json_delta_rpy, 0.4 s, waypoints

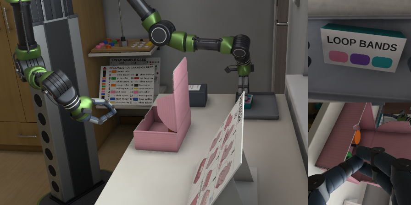R 387 -131 864, 23 89 -40, 3 40 91, 0, tips 0 -4 144, 12 4 147, -12 5 146. L 594 483 774, 10 -7 -99, -36 93 -10, 124, tips 0 71 145, 12 -69 146, -12 -70 147. Base. Camera 1384 -961 1390, -64 68 -36, 75 66 -8

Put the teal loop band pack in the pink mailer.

{"right": {"position": {"x": 0.0, "y": -0.4, "z": 0.0}, "rotation": {"roll": -0.3, "pitch": 0.2, "yaw": 0.0}, "thumb": {"thumb_x": 0.0, "thumb_y": 1.6, "thumb_z": -0.4}, "index": {"index_x": 0.0, "index_y": -2.9, "index_z": -1.6}, "middle": {"middle_x": 0.0, "middle_y": -0.8, "middle_z": -0.5}}, "left": {"position": {"x": 1.5, "y": 1.3, "z": -28.0}, "rotation": {"roll": 0.0, "pitch": -0.1, "yaw": -0.3}, "grip": 0.87, "thumb": {"thumb_x": 0.0, "thumb_y": -7.8, "thumb_z": 0.0}, "index": {"index_x": 0.0, "index_y": 7.9, "index_z": 0.0}, "middle": {"middle_x": 0.0, "middle_y": 6.3, "middle_z": 0.0}}, "base": {"forward": 0.1, "left": -0.5, "turn_left": 0.0}}
